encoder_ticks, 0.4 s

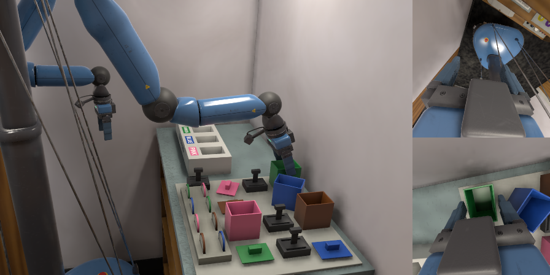R joints 12 21 73 -1 -74 3, 627 -337 83, 34 -9 -94, -26 -97 0, 75. L joints -4 -45 130 0 -85 4, 165 209 64, 0 0 -100, 0 -100 0, 94. Torso joints 830. Base. Camera -62 -1143 617, 41 82 -40, 90 -44 2
2187,2284,2880,2039,1211,2079,75,2001,1539,3528,2048,1078,2096,94,830,0,0,2048

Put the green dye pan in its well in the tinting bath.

2185,2286,2876,2039,1212,2081,49,2000,1540,3527,2048,1078,2097,94,830,0,0,2048
